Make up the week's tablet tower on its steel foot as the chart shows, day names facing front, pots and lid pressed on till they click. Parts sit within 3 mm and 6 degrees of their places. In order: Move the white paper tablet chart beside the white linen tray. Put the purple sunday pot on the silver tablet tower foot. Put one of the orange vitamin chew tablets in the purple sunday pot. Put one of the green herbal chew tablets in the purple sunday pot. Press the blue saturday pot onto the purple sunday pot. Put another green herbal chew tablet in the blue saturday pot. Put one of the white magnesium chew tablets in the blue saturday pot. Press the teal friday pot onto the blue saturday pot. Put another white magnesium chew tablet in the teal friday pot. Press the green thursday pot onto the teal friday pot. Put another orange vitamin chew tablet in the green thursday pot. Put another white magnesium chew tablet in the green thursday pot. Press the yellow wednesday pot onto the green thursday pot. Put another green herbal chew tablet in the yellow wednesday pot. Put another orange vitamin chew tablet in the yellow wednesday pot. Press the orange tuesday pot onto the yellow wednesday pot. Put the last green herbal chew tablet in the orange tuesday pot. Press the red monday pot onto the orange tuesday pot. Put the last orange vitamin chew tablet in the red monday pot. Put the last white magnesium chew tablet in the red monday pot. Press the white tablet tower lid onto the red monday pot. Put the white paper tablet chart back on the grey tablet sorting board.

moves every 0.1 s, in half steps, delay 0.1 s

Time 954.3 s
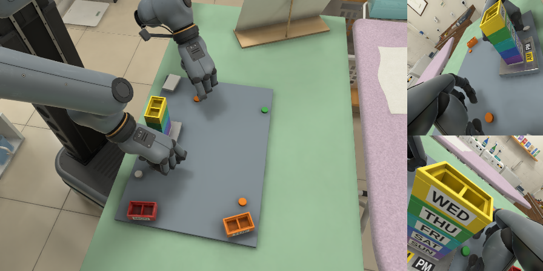C556 R467658343499600499596500471015t517524608i526568609m506544575r487540567e394542321 L488656394508600505453500588015t517476607i526432609m506456575r487459567e468616504

R502482499
hold
hold
hold
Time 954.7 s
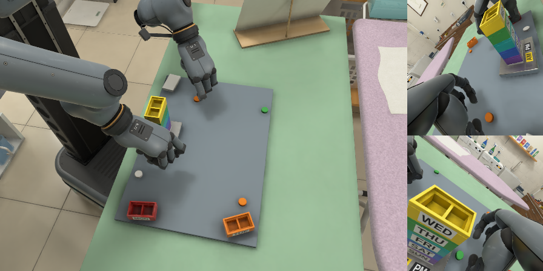C556 R467653343500600500596500471015t517524608i526568609m506544575r487540567e392538321 L488656394508600505453500588015t517476607i526432609m506456575r487459567e468616504

R499516503497500502500
R499534503492500502500
R499548503490500503500
R501554502490500503500
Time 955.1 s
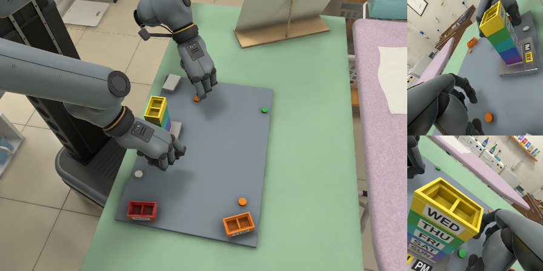C556 R467656343498600497596501471015t517524608i526568609m506544575r487540567e395540321 L488656394508600505453500588015t517476607i526432609m506456575r487459567e468616504

R501544502492500502500
R499528503496500500500
R498518501497500499500
R498514501
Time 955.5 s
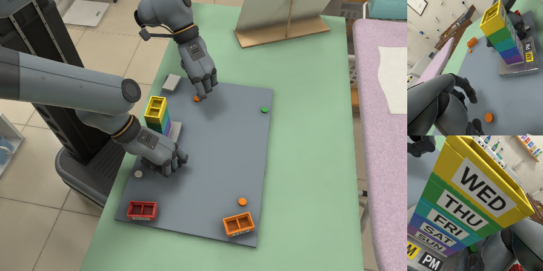C556 R467666343497600492596501471015t517524608i526568609m506544575r487540567e400547322 L489656394508600505453500588015t517476607i526432609m506456575r487459567e468616504

R498510501
hold
hold
R497494499506500499500
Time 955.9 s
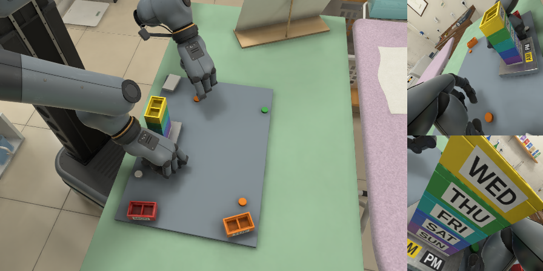C556 R467666343497600491596500471014t517525607i526568608m506544575r487540567e400549322 L488656394508600505453500588015t517476607i526432609m506456575r487459567e468616504

R497476499511500498500
R499452498512500497500
R499438498510500497500e475448501
R500446500505500497500
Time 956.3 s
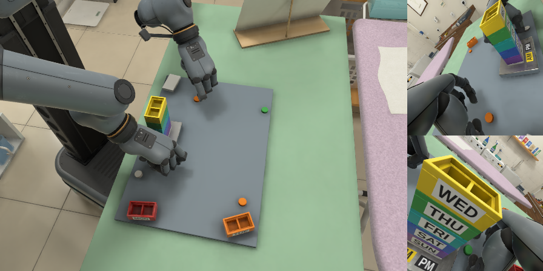C556 R467660343499600498596500470015t517524608i526569609m506544575r487540567e396544321 L488656394508600505453500588015t517476607i526432609m506456575r487459567e468616504

R500462500
R500482500
hold
hold
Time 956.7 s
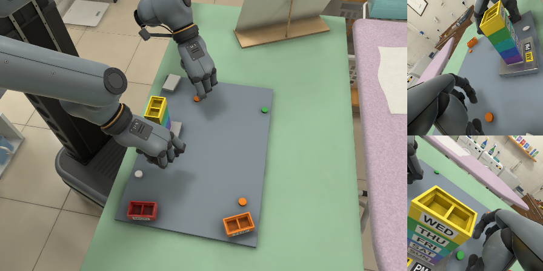C556 R467653343500600500596500470015t517524608i526569609m506544575r487540567e393537321 L488656394508600505453500588015t517476607i526432609m506456575r487459567e468616504

hold
R501516502497500502500
R501534502492500502500
R501548502490500503500
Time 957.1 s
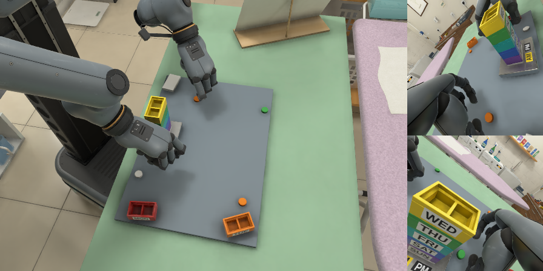C556 R467655343499600498596500470015t517524608i526569609m506544575r487540567e394538322 L488656394508600505453500588015t517476607i526432609m506456575r487459567e468616504

R501554502490500503500
R500544500492500502500
R498528501
R498518501
